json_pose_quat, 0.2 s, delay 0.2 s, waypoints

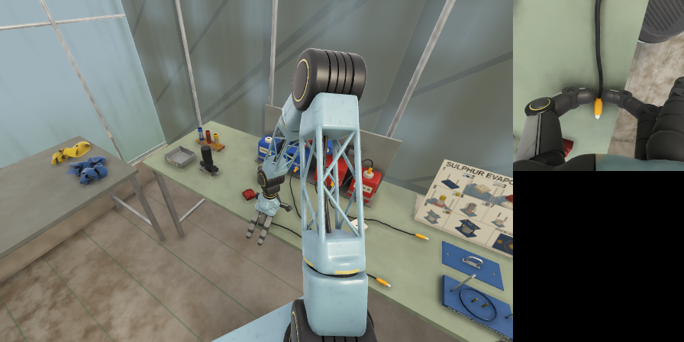R 573 -125 853, -1 2 -100, -59 81 2, 11, tips 0 -19 157, 30 125 157, 0 15 160, -30 121 160. Base. Head -23 41. Camera 17 170 1704, 70 -30 -65, -39 -92 0
{"arm": {"position": [0.573, -0.125, 0.853], "rotation": [0.002, 0.310, -0.951, -0.009], "gripper": 0.011, "thumb": [0.000, -0.019, 0.157], "index": [0.030, 0.125, 0.157], "middle": [0.000, 0.015, 0.160], "ring": [-0.030, 0.121, 0.160]}, "base": [0.000, 0.000, 0.000], "head": [-0.403, 0.713]}

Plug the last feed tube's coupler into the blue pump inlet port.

{"arm": {"position": [0.572, -0.124, 0.851], "rotation": [0.003, 0.310, -0.951, -0.011], "gripper": 0.004, "thumb": [0.000, -0.016, 0.157], "middle": [0.000, 0.010, 0.160], "ring": [-0.030, 0.125, 0.157]}, "head": [-0.396, 0.715]}
